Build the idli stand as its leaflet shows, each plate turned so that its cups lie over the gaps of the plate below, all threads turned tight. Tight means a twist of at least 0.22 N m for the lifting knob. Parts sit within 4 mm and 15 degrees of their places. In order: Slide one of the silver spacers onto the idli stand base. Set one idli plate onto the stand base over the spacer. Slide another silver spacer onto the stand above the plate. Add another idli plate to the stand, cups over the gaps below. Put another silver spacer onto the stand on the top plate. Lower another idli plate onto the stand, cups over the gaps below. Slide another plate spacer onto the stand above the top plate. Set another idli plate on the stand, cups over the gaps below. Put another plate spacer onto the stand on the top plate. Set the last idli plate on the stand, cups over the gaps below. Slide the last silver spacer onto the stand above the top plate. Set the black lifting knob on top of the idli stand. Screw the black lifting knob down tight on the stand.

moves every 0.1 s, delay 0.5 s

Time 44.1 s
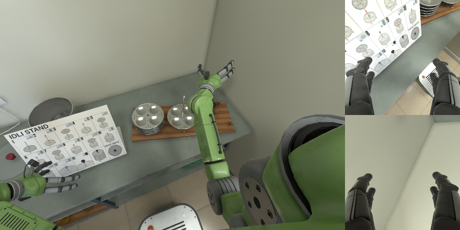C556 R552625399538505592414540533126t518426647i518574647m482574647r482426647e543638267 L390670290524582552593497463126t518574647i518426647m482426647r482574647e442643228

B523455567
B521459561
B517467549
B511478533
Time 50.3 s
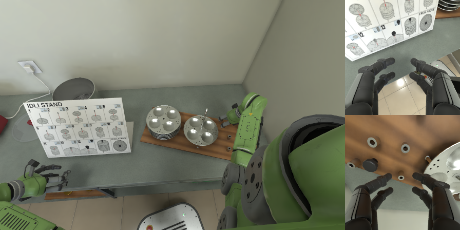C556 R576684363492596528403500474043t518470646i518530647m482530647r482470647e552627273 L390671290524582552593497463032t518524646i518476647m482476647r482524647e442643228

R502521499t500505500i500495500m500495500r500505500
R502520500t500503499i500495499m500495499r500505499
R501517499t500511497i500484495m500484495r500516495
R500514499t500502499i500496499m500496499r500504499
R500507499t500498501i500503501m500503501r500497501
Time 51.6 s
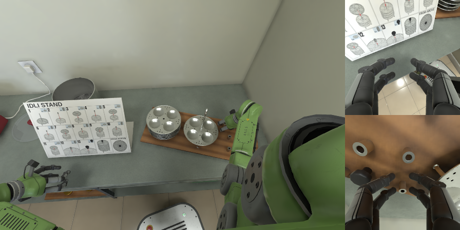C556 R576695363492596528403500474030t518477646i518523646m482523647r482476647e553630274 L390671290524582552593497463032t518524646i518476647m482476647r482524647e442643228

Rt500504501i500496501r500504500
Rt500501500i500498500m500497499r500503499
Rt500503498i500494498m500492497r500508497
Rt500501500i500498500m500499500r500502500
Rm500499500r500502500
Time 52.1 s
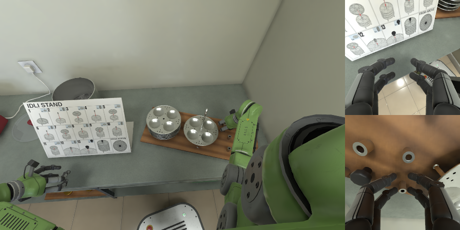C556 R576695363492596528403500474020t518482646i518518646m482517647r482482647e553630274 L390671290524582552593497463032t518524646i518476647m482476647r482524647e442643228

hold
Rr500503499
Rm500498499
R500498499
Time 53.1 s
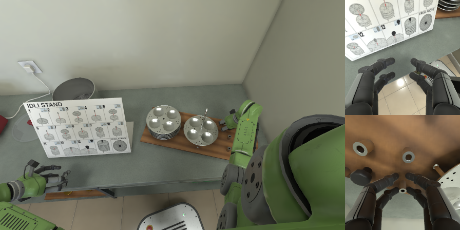C556 R576695363492596528403500474012t518486647i518514647m482515647r482484647e552630274 L390671290524582552593497463032t518524646i518476647m482476647r482524647e441643228

R478450492499494500500r500504499
R477451491499493500500
R475452491500493501500m500495499r500505499e497491500
R473453491499492501500e498494503
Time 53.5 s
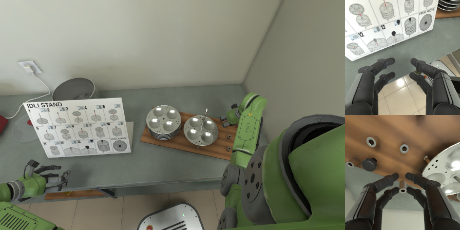C556 R574681362492595529404500472012t518486647i518514647m482515647r482485647e552627272 L390671290524582552593497463032t518524646i518476647m482476647r482524647e441643228

R470455490499491501500m500495498r500505498e498494505
R468457489499491500500e497492505
R466462487499491500500m500495498e496493504
R465469487499490501500e495492502
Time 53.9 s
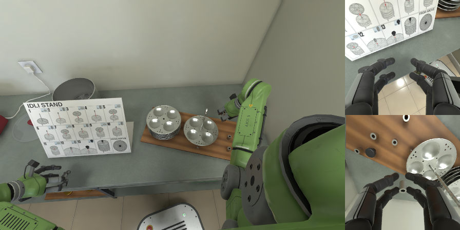C556 R565659359490596528407501464012t518486647i518514647m482515647r482485647e550620270 L390671290524582552593497463032t518524646i518476647m482476647r482524647e441644229

R473487491499492501500m500494498e496497499
R485504494r500505498e498505498 Le500499500
R494510497499498501500
R499504499500499501500
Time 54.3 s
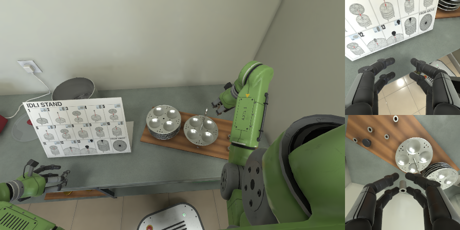C556 R552640354487596526412501453012t518486647i518514647m482515647r482485647e548616271 L390670290524582551593497463032t518524646i518476647m482476647r482524647e441644229

hold
Rm500493497
Rr500506498
hold
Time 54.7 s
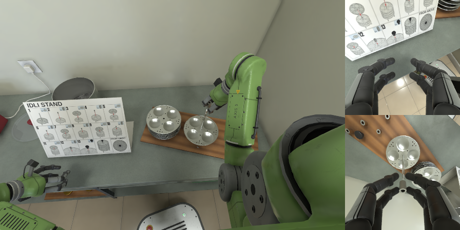C556 R543636351485596525416500446012t518486647i518514647m482515647r482485647e547617271 L390670290524582552593497463032t518524646i518476647m482476647r482524647e442643229

hold
hold
R501503500
R502506500
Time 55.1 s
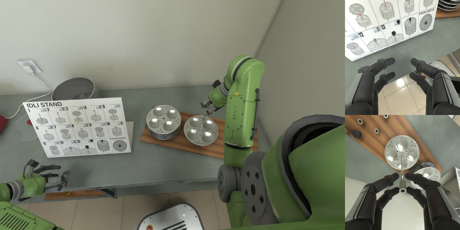C556 R542637351484596524416500445012t518486647i518514647m482515647r482485647e547618271 L390670290524582552593497463032t518524646i518476647m482476647r482524647e441643228

R502507499r500507498
R501505499
hold
hold
hold
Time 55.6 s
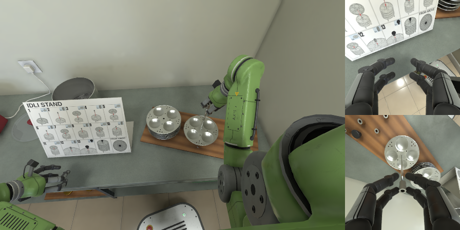C556 R543638351484596524416500445012t518486647i518514647m482514646r482485647e547618271 L390670290524582552593497463032t518524646i518476647m482476647r482524647e441643229

R501506499m500493498
R501513499r500508497
R500519499
R500523499m500493498
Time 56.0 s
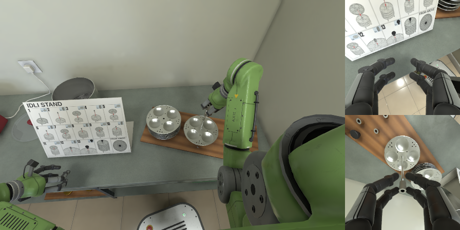C556 R543640351484596524416500445012t518486647i518514647m482514646r482485647e547620271 L390670290524582552593497463032t518524646i518476647m482476647r482524647e441643229

R501532499
R501541499
R501546499
R500548499
R501548499r500508497
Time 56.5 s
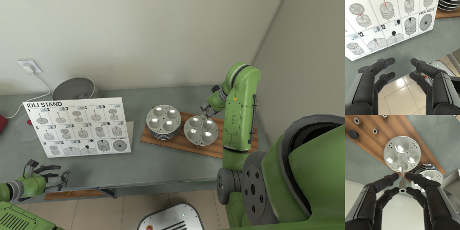C556 R543644351484596524416500445012t518486647i518514647m482514647r482485647e547622270 L390670290524582552593497463032t518524646i518476647m482476647r482524647e441643229

R500547499
R501539499m500492498
R500530499
R500521498
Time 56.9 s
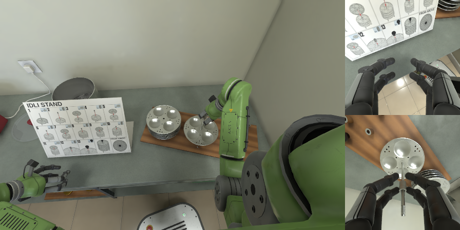C556 R543660351484596524416500445012t518486647i518514647m482515647r482486647e547631266 L390670290524582552593497463032t518524646i518476647m482476647r482524647e441643229

R500514499m500492497
R501507499
Rm500492497
hold
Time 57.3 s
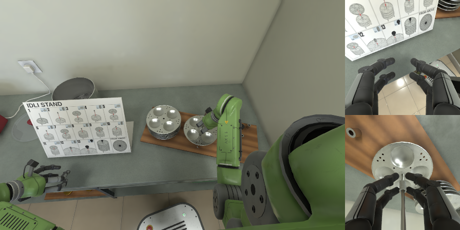C556 R543680351484596524416499445012t518486647i518514647m482515647r482486646e546637261 L390670290524582552593497463032t518524646i518476647m482476647r482524647e441643229

hold
Rt500495500i500506500m500498497r500503498 L505499501501504501500t500499500i500503499m500503499r500497499
R501498499t500492500i500508500m500502497r500498498 L511499504501509503500t500491498i500514496m500514496r500486496
R501496499m500503498r500497499 L516499507501514504500t500498500i500504499m500504499r500496499
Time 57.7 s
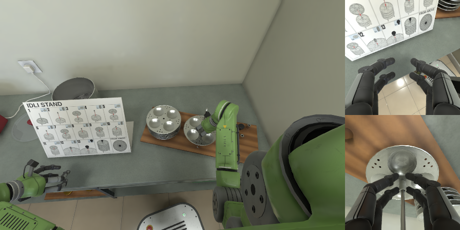C556 R543686351484596524416500445012t518486647i518514647m482514647r482486646e546638261 L390670290524582552593497463032t518524646i518476647m482476647r482524647e441643229

R501493498m500503499r500497499 L519498509502517505500t500491497i500513496m500513496r500487496
R502485497m500504500r500496500 L521498510502519505500t500503501i500494502m500494502r500506502
R503475495500499500500m500504502r500496501 L522499510502520505500
R500464499500493499500m500504502r500496502 L521499510502520505500
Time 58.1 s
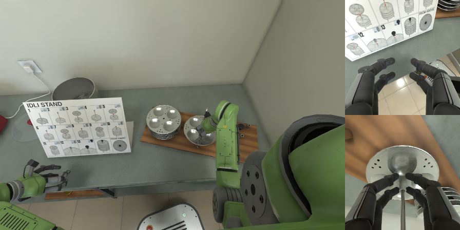C556 R543686351484596524416500445014t518485647i518515647m482515647r482485646e546638260 L390670290524582551592497461032t518524646i518476647m482476647r482524647e442643229

R494458504500488498500e501484516 L521498510503519505500e500499502
R489458510500483497500 L521498510503519505500
R487461512500481496500 L521499510502519505500
R487463514500480496500 L522499510502519505500
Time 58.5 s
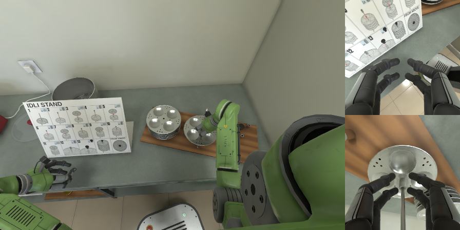C556 R543682351484596525416500445028t518478647i518522647m482518645r482482645e546638260 L397670294530583547581504441014t518517645i518486644m482486644r482514644e442643229

R487463514501480497500 L522498510502520505500
R487463513501480497500 L522498510502520505500
R486463513500481497500 L521498510503519505500
R486463513500481497500 L521498510503519504500
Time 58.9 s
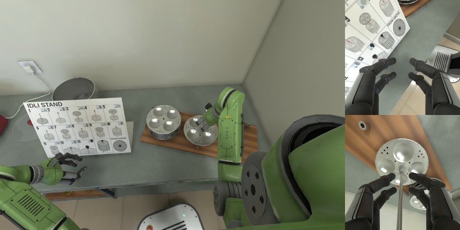C556 R540666353483596522428503431028t518478647i518522647m482522647r482478647e546631269 L407670299536584539558513419027t518522646i518478646m482478646r482522646e443643231

R486463513501480496500 L521498510502519504500
R486464513501480496500 L522498510502519505500
R486467514501480497500 L522499510503519505500
R487471513501480497500 L522499510503519505500
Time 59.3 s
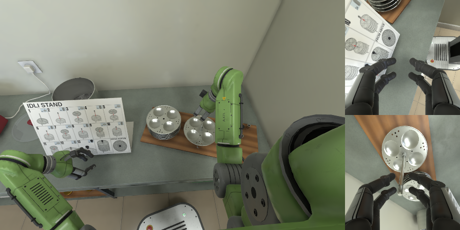C556 R535652358482597519447507415028t518478647i518522647m482522647r482478647e546624276 L415670302539586531535517408027t518522646i518478646m482478646r482522646e443641232

R487476513501481497500 L521498510502519505500
R486481513501481496500 L522498509502519505500
R486486513501481497500 L522498510503519505500
R486492513501480497500 L521498510503519505500
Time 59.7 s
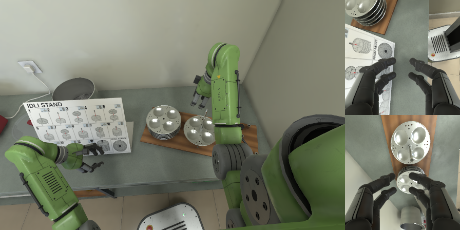C556 R530638364483598514473509404028t518478647i518522647m482522647r482478647e544611286 L424669307541588523508522403027t518522646i518478646m482478646r482522646e443639235

R487497513501480497500 L521498510502519505500
R487503513501481496500 L522498510502520505500
R486508513502481497500 L522498510503520505500
R486514513502481497500 L522498509503519505500
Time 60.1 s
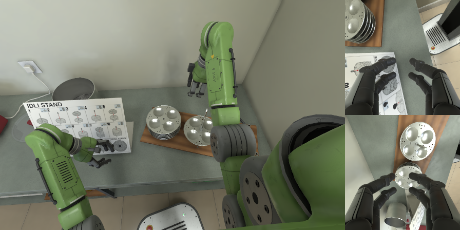C556 R524628369484598510501510401028t518478647i518522647m482522647r482478647e541600294 L433669311539591515480524405027t518522646i518478646m482478646r482522646e444637238

R486518513501480497500 L522498509502519505500
R486524513501480496500 L522498510502519505500
R486528513502481497500 L522498510502519505500
R486530513502481497500 L522498510503519505500
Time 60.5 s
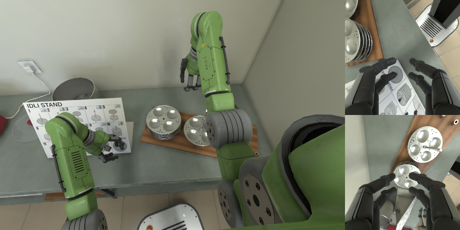C556 R517627376488599506533510406028t518478647i518522647m482522647r482478647e537594302 L443669316535594506449524417027t518522646i518478646m482478646r482522646e446634244

R486530513502481497500 L522497510503519505500
R486531513502480497500 L522498509502519505500
R486531513502480497500 L522498509502519505500
R486531513502481497500 L521498509503519505500
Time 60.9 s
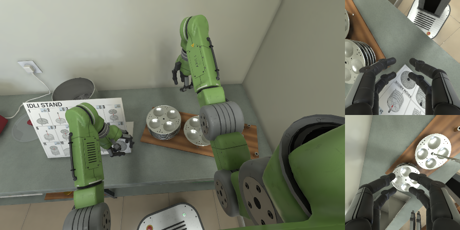C556 R511636382491600503559508419028t518478647i518522647m482522647r482478647e533596308 L452668320528596500427522435027t518522646i518478646m482478646r482522646e448631249

R486531512502481497500 L522498509503519505500
R486530512502481497500 L522498509502519505500
R487529511502482497500 L522498509502519505500
R490523510502486498500 L522499509503519505500
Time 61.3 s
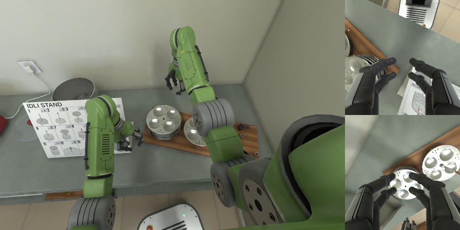C556 R506647387494600502577506436028t518478647i518522647m482522647r482478647e530598312 L459668324521598496412518455027t518522646i518478646m482478646r482522646e451629252

R493516506501490498500 L522499509503519505500
R496507503 L522498508502519504500
R498502499501498500500 L520497508502518504500
R500500498 L516498506502514504500
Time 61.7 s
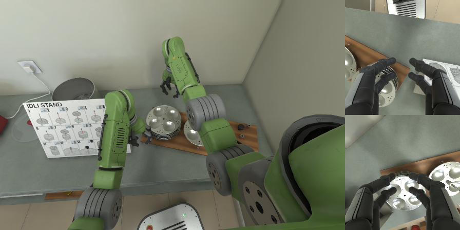C556 R500661393499600502593502463028t518478647i518522647m482522647r482478647e524599318 L469667329511599494402510485027t518522646i518478646m482478646r482522646e456626259

L512498504502510503500
hold
L501499499501502500500
hold
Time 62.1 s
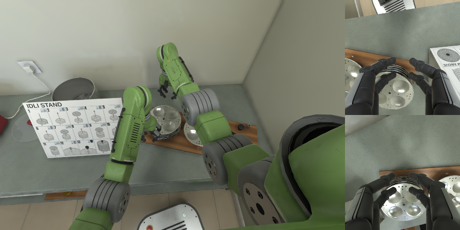C556 R497667395501600502597499475028t518478647i518522647m482522647r482478647e522599320 L478667333503600495401504513027t518522646i518478646m482478646r482522646e461623263

hold
hold
L500500499
hold
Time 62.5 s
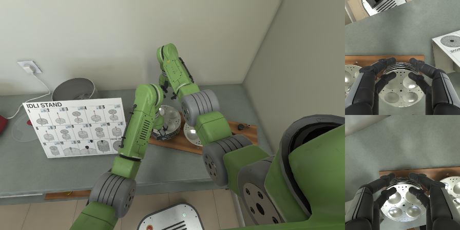C556 R497667395501600503597500475028t518478647i518522647m482522647r482478647e522599320 L482667335499600496403500525027t518522646i518478646m482478646r482522646e463622264

hold
hold
hold
R500508497500501500500 L499508499
R501517497 L499518500500501500500
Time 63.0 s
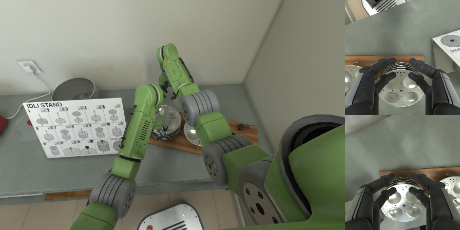C556 R497667395501600503597500475028t518478647i518522647m482522647r482478647e523599320 L482667335499600497403500525027t518522646i518478646m482478646r482522646e463622264

R503526497500501500500 L500527501500502500500
R502528498501501500500 L500528502
R501526497 L500525501
R500518497 L500518501
R499508495 L501510501
R499502493 L501503502
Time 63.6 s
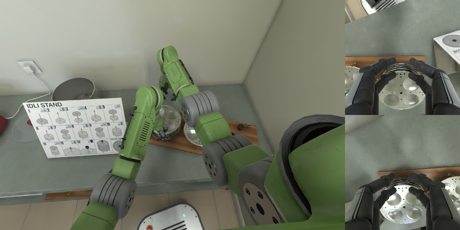C556 R498672395501600503597500474028t518478647i518522647m482522647r482478647e523602321 L482672335499600496403500526027t518522646i518478646m482478646r482522646e463625264

R498499493 L501499503
R499499494 L501499503
R499499495 L500500503
R499500495 L500499502
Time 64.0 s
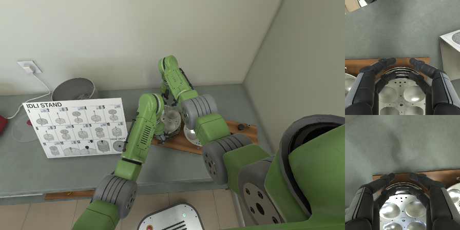C556 R498682394501600503596500473028t518478647i518522647m482522647r482478647e523605320 L482682336499600496404500527027t518522646i518478646m482478646r482522646e463628264

hold
R499499496 L500498501
R499497497 L500496501
R499495497r500500499 L500493501
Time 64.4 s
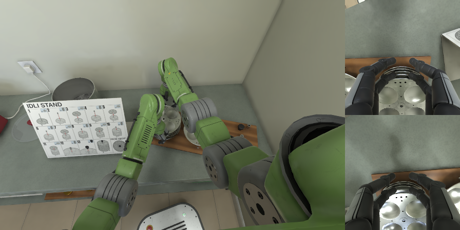C556 R498682393501600504596500473028t518478647i518522647m482522647r482478647e523606318 L482682338499600497404500527027t518522646i518478646m482478646r482522646e464628265

R499492496 L500490500
R499490496m500499500 L500488500
R499492496
hold
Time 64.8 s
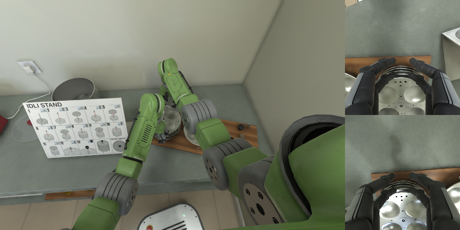C556 R498682392501600504596500474028t518478647i518522647m482522647r482478647e523607318 L482682338499600496404500526027t518522646i518478646m482478647r482522647e464627266

hold
L500497501
R499498497499501500500 L500495501r500499500
R501487496499502500500 L499484501501502500500
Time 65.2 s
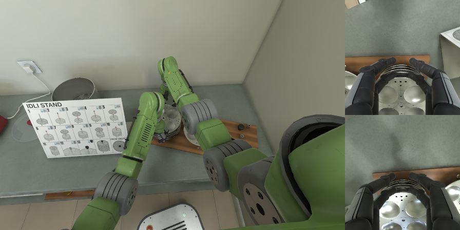C556 R498679392501600504596500474028t518478647i518522647m482522647r482478646e523606317 L482680338499600496404500526027t518522646i518478646m482478647r482522647e464627266

R502473496500504500500m500499499r500501500 L497471502501504500500
R504459494500506501500 L495457502500506500500
R507450493500508501500 L493449502500508500500
R509446493499510500500 L494444503500510500500
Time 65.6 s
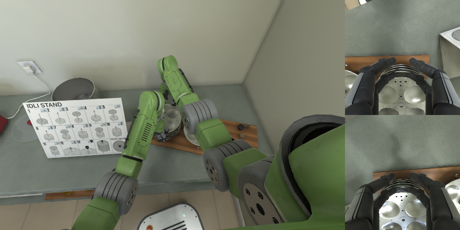C556 R498678392501600504596500473028t518478647i518522647m482522647r482478646e523606317 L482679338499600496404500526027t518522646i518478646m482478647r482522647e464626266

R511447492499511500500m500499500r500501500 L495445503500511500500
R517453490498511500500 L500451503500511500500
R523461488498512500500 L505459502500512500500m500501500
R529470486498512500500 L512468501500513500500
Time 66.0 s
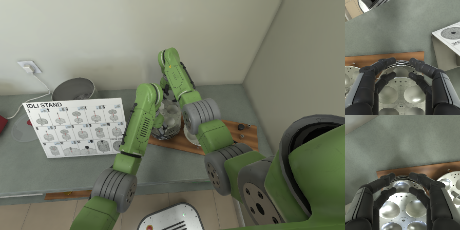C556 R499666392501600504595501468028t518478647i518522647m482522646r482478646e524604316 L481667339499600497405500532027t518522646i518478646m482478647r482522647e464622267

R534478484499512500500 L517476500500513500500
R538485483499512500500 L522483499500512500500
R540490482499512500500 L525488499500512499500
R542495482498512500500 L527492499500512499500
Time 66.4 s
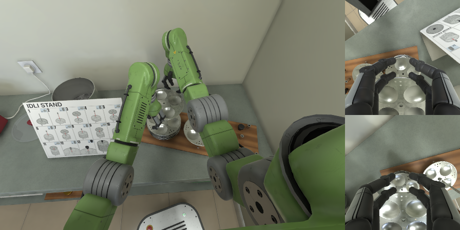C556 R507645389501600504588501452028t518478647i518522647m482522646r482478647e528596313 L480645340498600497412500548027t518522646i518478646m482478647r482522647e464606270

R542498481498512500500 L528496498500512499500
R543499481499512500500 L530497498501512500500
R543499480499512500500m500498500 L531498499501512500500
R543499480499512500500 L531498499501512499500
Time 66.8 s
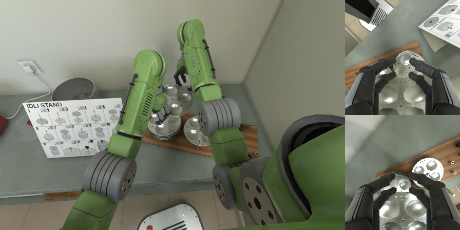C556 R521638385502600504580501440028t518478647i518522647m482522646r482478647e534595309 L486639340497600497420500560027t518522646i518478646m482478647r482522647e466601271

R542500480499512500500 L531498499500513499500r500498499
R541500480499512499500 L531498499500512499500m500501499
R538500480499511499500 L530499500501511499500
R529505484499509500500 L524504500501509499500
